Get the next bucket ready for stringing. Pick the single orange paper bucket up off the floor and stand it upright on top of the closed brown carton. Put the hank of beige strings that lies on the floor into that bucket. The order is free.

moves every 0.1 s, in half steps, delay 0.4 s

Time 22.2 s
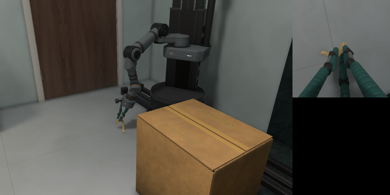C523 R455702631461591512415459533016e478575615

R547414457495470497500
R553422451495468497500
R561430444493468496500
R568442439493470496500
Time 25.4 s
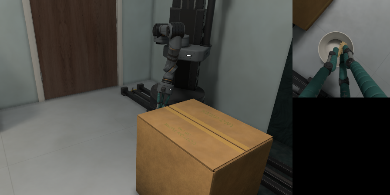C523 R524663572479591465416465459016e541538587

R501594489498498499500
R500588491
R502580492500498500500
R501560494
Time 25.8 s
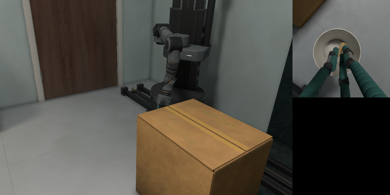C523 R524686570480592465416466458016e540563586

R500542496501498498524
R501520498
R501508498
hold
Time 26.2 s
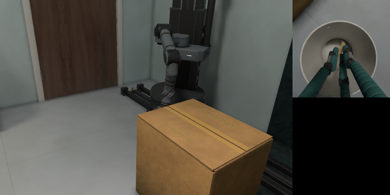C523 R524703568480591465416465457016e539577588

hold
hold
hold
hold
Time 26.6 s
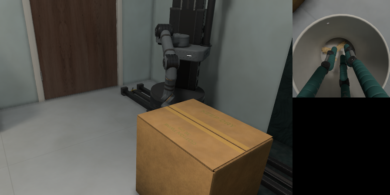C523 R524709567481592465417466457029e538582589

hold
hold
R499496502500500500508
R496480507498502499500
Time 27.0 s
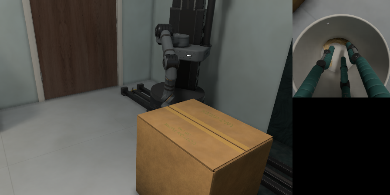C523 R524709567481592465417466456040e538582589

R495460513496504498500
R492440520496506498500
R487424525496506495500
R481416531496508495500
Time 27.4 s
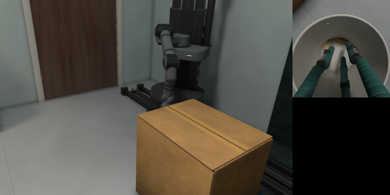C523 R524708567481592465416466457040e538582589

R475420539496508495500
R464436547494508495500
R456456554494510495500
R459480548496508495500
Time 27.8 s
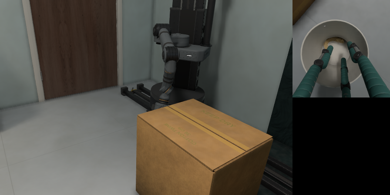C523 R521691573482591462413467462048e536567589

R465496536496506498500
R479504523
R494502508498500499500
hold
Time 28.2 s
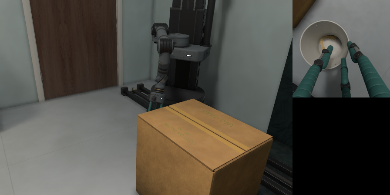C523 R513681584483590460410469469048e525559594

hold
R497518496
R495538493
R494552490
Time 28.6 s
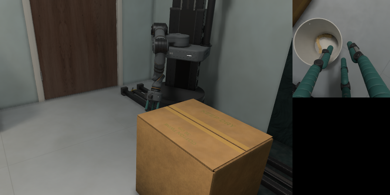C523 R510681586483590459409470470048e522560596

R493556487502502501500
R493558487
R494556490
R496546491
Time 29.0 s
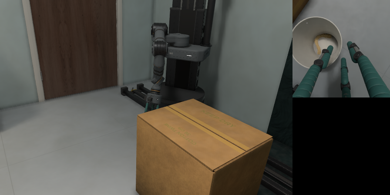C523 R509687585483590459409470471048e521564596

R497534492501500498460
R501518494501500498460
R505506496500500500460
R505502498500500500460
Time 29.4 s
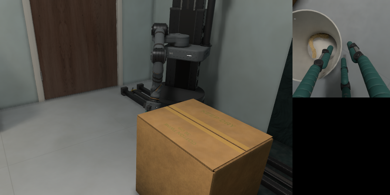C523 R508701582483590460409469471048e519577598

R503502499500500500466
hold
hold
hold
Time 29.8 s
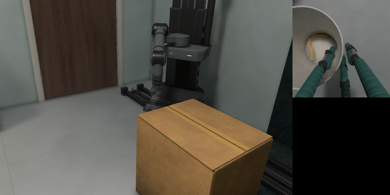C523 R508703581483590460409470471025e520579598

hold
hold
R496502503
hold
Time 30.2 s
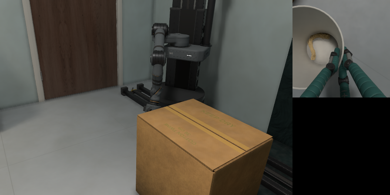C523 R509703581484590459409471471008e519579598

Re513494532
Re515492549
Re515498540
hold
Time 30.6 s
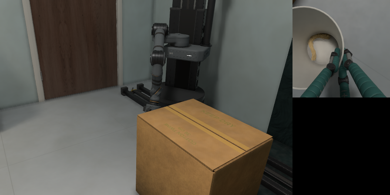C523 R508703581485590459409471471006e519579599

Re511502540
hold
hold
R499486502
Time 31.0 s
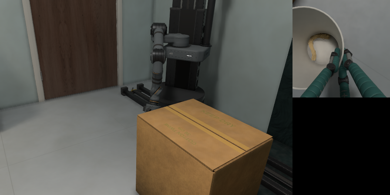C523 R508703581484590459409471471006e519578606

R499466502501498503500
R502436496500494500500
R503412495500492500500
R502400492500492500500
R502396488501492498500
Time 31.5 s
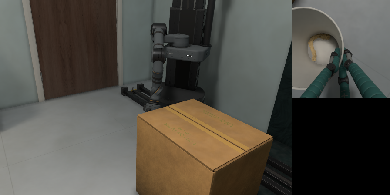C523 R508701581483590460409470471006e520577606

R503394486501492498500e498392598
R503394486501492498500
R509380482497490496500
R507386486499490497500
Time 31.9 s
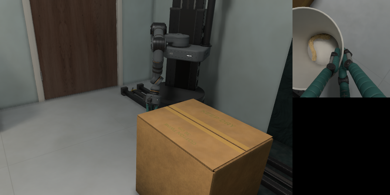C523 R509681580486590459411470466006e519560604

R503398486499490497500
R503394486501492498500
R503394486501492498500
R504394484500492500500
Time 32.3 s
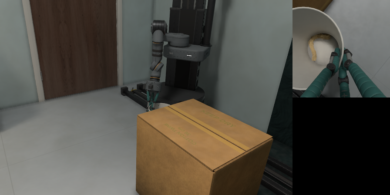C523 R510658577489590458413471461006e519536618

R503394481500492500500
R504394480501492498500
R506398476499492497500
R507398470498492499500
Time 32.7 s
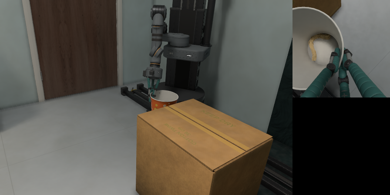C523 R511632574493590457416471454006e518510626

R509398462500492500500
R513402455500490500500
R513410446498490499500
R516414436498490499500
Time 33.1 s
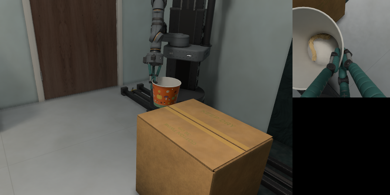C523 R512609569496590456419472449006e518495635

R519426426500490500500e509466457
R521438416498488499500
R528452404498488499500
R527464401498490499500
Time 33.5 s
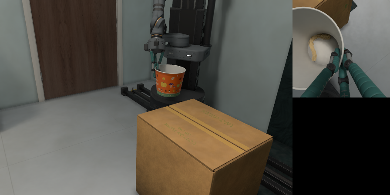C523 R515591559500590456422472444006e519488638

R527484397498490499500
R527496397498490499500
R527502397497492501500
R528504395496492500500
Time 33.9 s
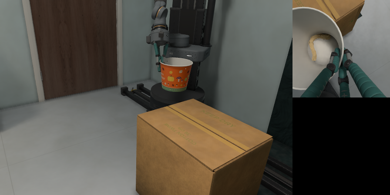C523 R521578538505590457428473436006e521486623

R530506396496492500500
R527506397496492500500
R525516400496494500500
R524528407497494501500
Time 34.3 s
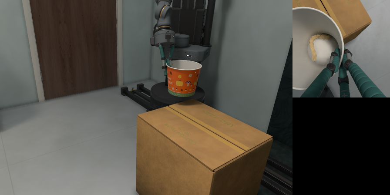C523 R527577519508590458432474432006e524493609

R519534426497496501500
R512534452
R503522477
R500508491
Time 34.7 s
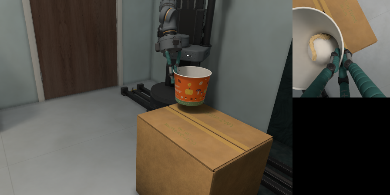C523 R534581495512590458436474427006e530509584

hold
hold
hold
hold
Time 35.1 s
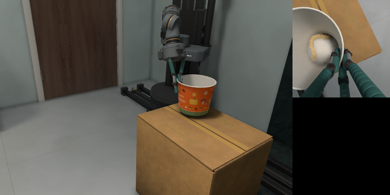C523 R536586488511590457437473427006e532516579

R502502501499500502500
R503504499
R503506499501500503500
R500508500
R500508500
R500510500
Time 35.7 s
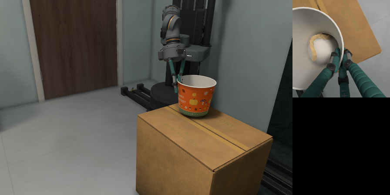C523 R536586488511589456437472428006e533515579

R500510500
R500510500
R499510502
R502510501
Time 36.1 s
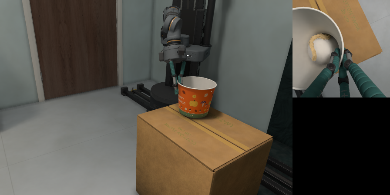C523 R536588488510590457437472427006e533516578

R500498500
hold
hold
hold
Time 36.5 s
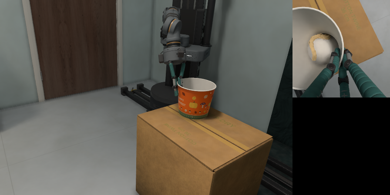C523 R536590488510590457437472427006e533517578

hold
hold
R500500500500500500523
hold
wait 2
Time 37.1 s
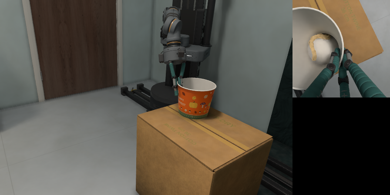C523 R536589488510590457437472427006e533516578

hold
hold
R501494503500500500518
R500474509
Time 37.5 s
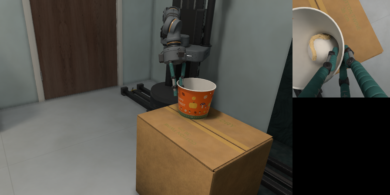C523 R536589488510590457437472427027e533516578

R496450516
R494426524
R495414531500500500538
R492412541
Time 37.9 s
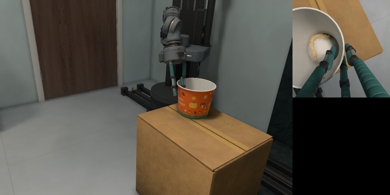C523 R536587489510590457437472427034e533515579

R487418554
R484432569
R485446576
R487462568
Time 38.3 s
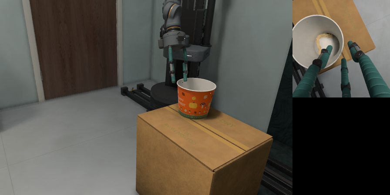C523 R535572494510589456437471428055e532507584

R493478548
R496490525
hold
hold
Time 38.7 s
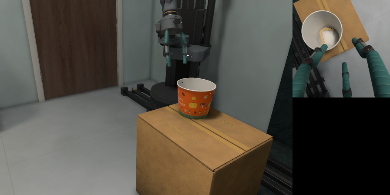C523 R531557510509589456437471428080e529491602

hold
hold
hold
hold
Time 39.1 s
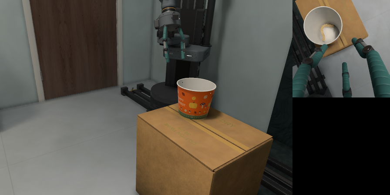C523 R531556513510589456437471428080e528490605

hold
hold
hold
hold
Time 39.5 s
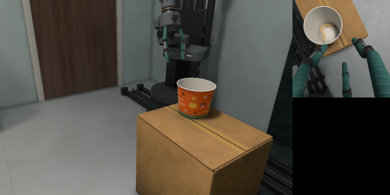C523 R531556513510590457437472427080e529490604

hold
hold
hold
hold
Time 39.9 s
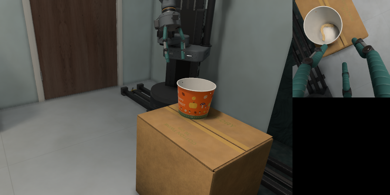C523 R531556513510590457437472427080e529490604

done
